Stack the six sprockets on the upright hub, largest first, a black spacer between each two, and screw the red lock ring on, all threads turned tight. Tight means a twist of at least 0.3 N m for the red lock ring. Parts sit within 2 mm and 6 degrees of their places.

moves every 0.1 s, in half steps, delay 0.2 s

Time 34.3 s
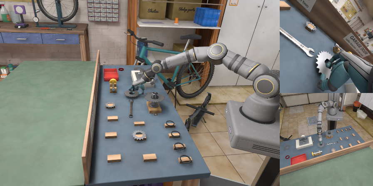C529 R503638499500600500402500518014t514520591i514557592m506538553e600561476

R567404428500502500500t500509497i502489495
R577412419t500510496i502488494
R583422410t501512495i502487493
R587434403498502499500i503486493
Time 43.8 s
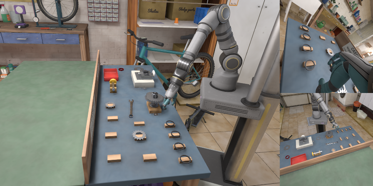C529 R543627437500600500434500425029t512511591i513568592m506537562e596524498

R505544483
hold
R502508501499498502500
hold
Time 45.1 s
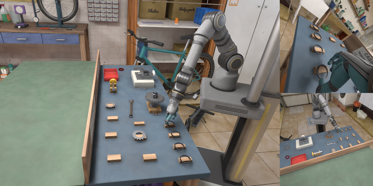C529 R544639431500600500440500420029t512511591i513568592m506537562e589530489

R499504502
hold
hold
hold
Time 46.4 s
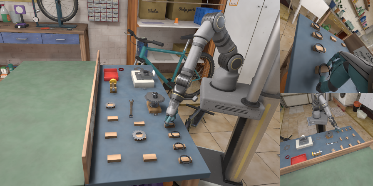C529 R544640431500600500440500420022t514516590i514564591m506537559e589530488

Rt500506499i500494499m500500498
R499492502
R499480502t500508499i501493499m500500498
R495460509i501492498m500500498
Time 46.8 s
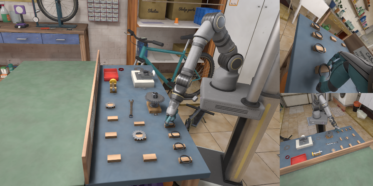C529 R544640431500600500440500420022t513516590i513564591m506537557e589530488

R492438521t501509498i502491497m500500498
R482422539
R473412561501500498500m500501498
R463410581e512502648
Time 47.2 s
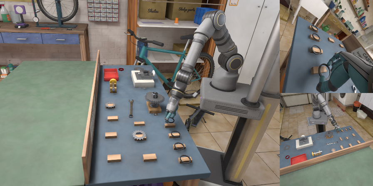C529 R543633433500600500440500420021t514516591i514564592m506537555e591527495

R454412597
R447420607
R444432617498500501500
R444450617
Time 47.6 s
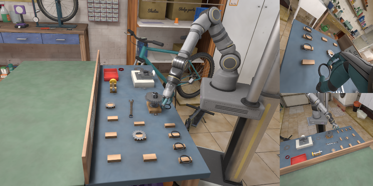C529 R537620446501600501440501420022t514516591i514564592m506538553e593528517

R447468614
R457490594
R470510566
R482520539
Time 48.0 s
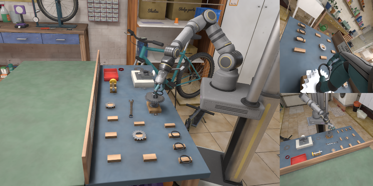C529 R529614463500600500440500420022t514516591i514564591m506538553e596534533

hold
hold
hold
hold
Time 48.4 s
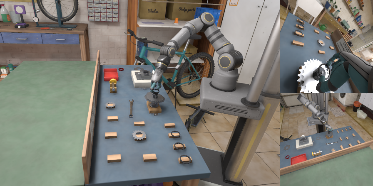C529 R527616468500600500440500420022t514516591i514564591m506538553e595537536

hold
R502508501
R502516501
R502522501
R501524502
R499522502
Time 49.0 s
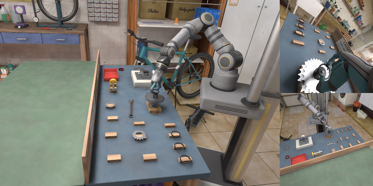C529 R527618468500600500440500420022t514516591i514564592m506538553e594537536

R499522502
R500520500
R500518500
R499514502
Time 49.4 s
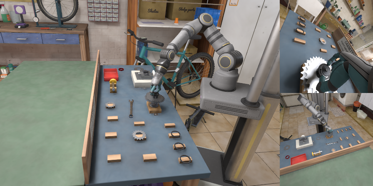C529 R527621468500600500440500420022t514516591i514564591m506538553e593538535

hold
hold
hold
hold
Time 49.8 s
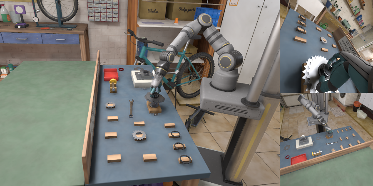C529 R527624468500600500440500420022t514516591i514564591m506538553e592539535

Rt500505499i500495499
R500494500t499500500i500499500
R500478500t500499500i500501500
R501462504t500498500i500502500
R499448523500504500500t500497500i500503500
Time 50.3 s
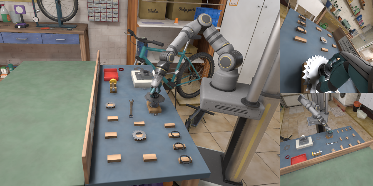C529 R527623468500600500440500420022t514516591i514564592m506538553e592538535

R496444547500508500500m500499504
R494450584501514498500i499501500m500500505
R490462616501520498500m500500505
R487474640500526500500m500500505
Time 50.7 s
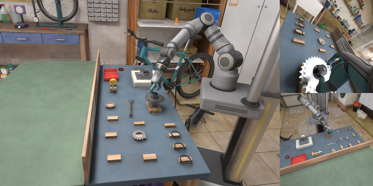C529 R526616471500600500438500421026t514513591i514566592m506537555e598536538

R486482650500530500500e566510551
R487488655500534500500m500499503
R487492655500536500500
R487494655500536500500
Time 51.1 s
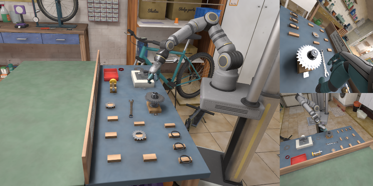C529 R524612492500600500428500430026t514513591i513566592m506537561e608537546

R487496655500538500500
R487498657500540500500
R487502657501542498500
R487504655502542499500
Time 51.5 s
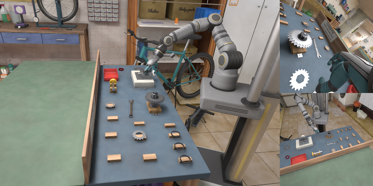C529 R522611515500600499416500446026t514513591i513566592m506536562e615539550

R487508655502542501500
R487510655502542501500e508520515
R487512655502542501500e501524517
R485514654502542501500
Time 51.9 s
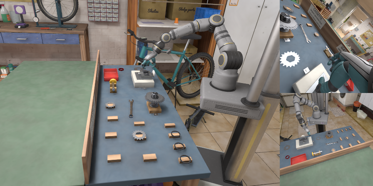C529 R520612539500600499406500466026t514513591i513566592m506536562e618541552

R485518654502542501500
R486522652500542500500
R488528653500540500500
R488534651502540501500
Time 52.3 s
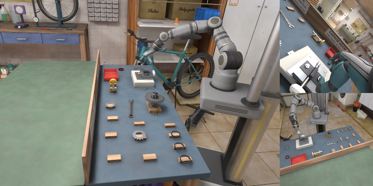C529 R517614563500600499401500487026t514513591i513566592m506536562e616546555

R487540648502538501500
R486550644502536501500
R486562638502532501500
R488580624502530501500
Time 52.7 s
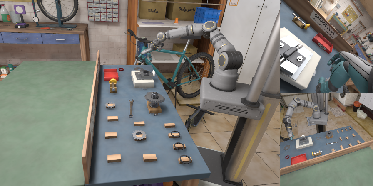C529 R515619586500600499400500508026t514513591i513566592m506536562e610554558

R491592602502526499500
R494590569502520499500
R496578541502514501500
R497552518502508501500
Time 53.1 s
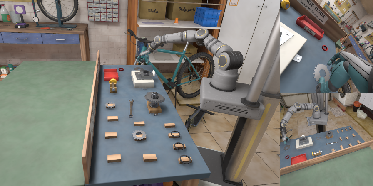C529 R513631605500600499403500524026t514513591i513566592m506536562e602568559

hold
hold
hold
hold
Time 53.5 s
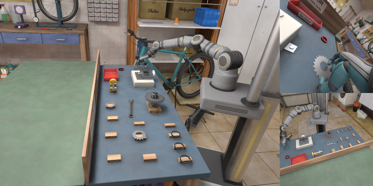C529 R513639608500600500404500528026t514513591i513566592m506536562e600573558

hold
R500508500t500504500i500495500
R501516498t500503499i501497499
R501522498t500502500i500498500
R501522498i500499500
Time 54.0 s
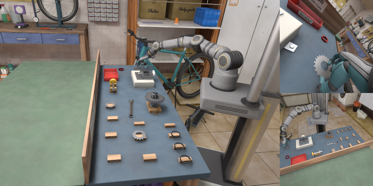C529 R513640608500600500404500528022t514515591i513563591m506536562e599573558

R500520500t500503499i501496499m500500499
R500516500t500502500i500498500m499500500
R500510500t500502499i500497499
Rt501500500i499501501m500500501
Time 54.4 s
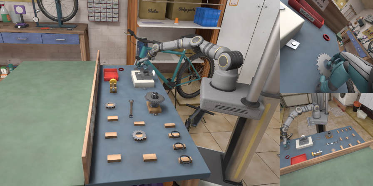C529 R513644608500600500404500528018t513517590i514561591m505536562e599575558

Rt500499500i500501501
Rt500499500
hold
Ri500502501
Rt500502500i500498500
Rt500505500i500496500
hold
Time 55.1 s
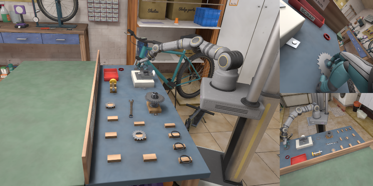C529 R513644608500600500404500528018t514517590i514560591m505536562e599575558

Ri500496500
Rt500502500i500496501
Rt500502500i500496501
Rt501502500i501496500
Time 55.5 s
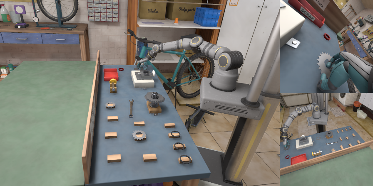C529 R513644608500600500404500528011t514522590i514555591m505536562e599575558

Rt500500499i500499499
Rt501505498i501495498m500500498
Rt501509497i502491496m500500497
Rt501510497
Rt501511496i502489495m500500497
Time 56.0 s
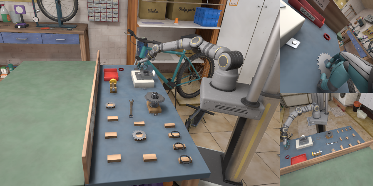C529 R513644608500600500404500528011t514522590i515555591m505536561e599575558

R500502500m500500497
hold
Rm500500497
hold
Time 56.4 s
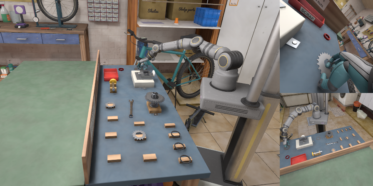C529 R513644608500600500404500528010t514523591i516554591m505536557e599575558

hold
R500488500i501489495m500500498
R500470500
R501446498500498500500e513474504
R500426492500494500500t502511495m500501499
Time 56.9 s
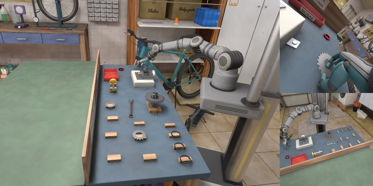C529 R513643608500600500404500528010t514523591i515554592m506536554e599574558

R502406478500488500500
R504390457500484500500
R510386432500478500500
R513392408500476500500
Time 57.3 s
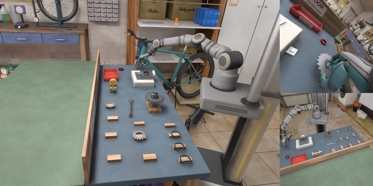C529 R513630606500600500403500524010t514523591i515554592m505537553e603567559

R514406389500472500500
R516420377500470500500
R517434367498468499500
R518444361498466499500e550440479
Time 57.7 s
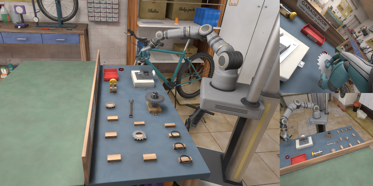C529 R515615591500600501401500510010t514523591i515554592m505537553e611552557

R518454357498464499500
R519462353498464499500
R519468353498464499500
R519474351498462499500
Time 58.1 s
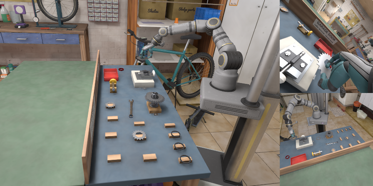C529 R518607570500600501400500492010t514523591i515554592m505537553e618543554

R519478351498462499500
R519484351498462499500
R517488351500462500500e508480486
R517492351500462500500
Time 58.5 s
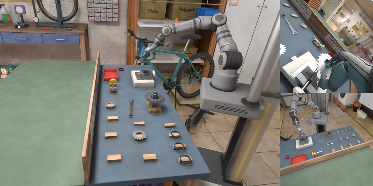C529 R521603547500600500404500473010t514523591i515554592m505537553e621537550

R517496351498462499500
R519500351498464499500
R519504351498464499500
R519508351500466500500
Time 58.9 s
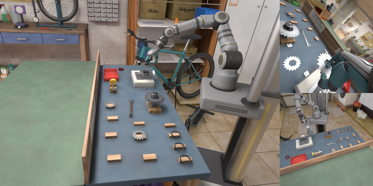C529 R524603524500600500411500455010t514523591i515554592m505537553e621535548

R519512351500466500500
R519516353498468499500
R518522355498470499500
R520530358498472499500
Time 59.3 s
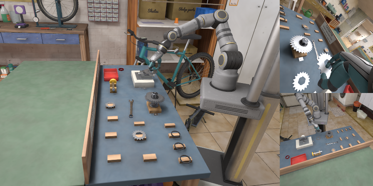C529 R527604501500600501420501439010t514523591i515554592m505537553e616532544

R517542365498474499500
R515550379499478502500
R512554412499484502500
R508550444499488502500
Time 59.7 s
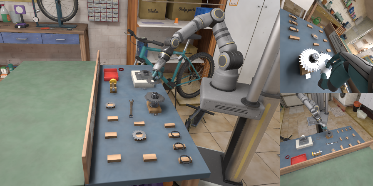C529 R530610480500600500430501429010t514523591i515554592m505537553e607531538

R504534472
hold
hold
hold
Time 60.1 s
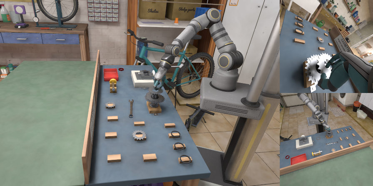C529 R531616473500600500434500425010t514523591i515554592m505537553e602531534

hold
R499506502499498498500
R499512502497494497500
R499514502
R499514502
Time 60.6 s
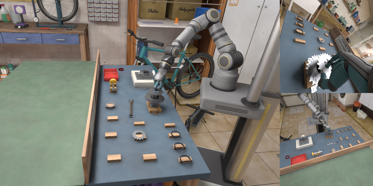C529 R531617472501600500434500425010t514523591i515554592m505537553e601532535

hold
hold
hold
hold
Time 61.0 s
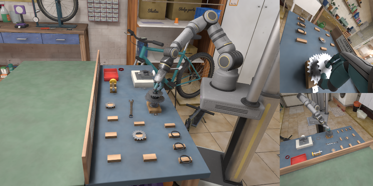C529 R531619472501600499436500423010t514523591i515554592m505537553e600534536

Rt501506498i501494498
Rt500499500i500499500
Ri500501500
Rt500498500i500502500
Rt500497500i500503500
Rt500497500i500504500
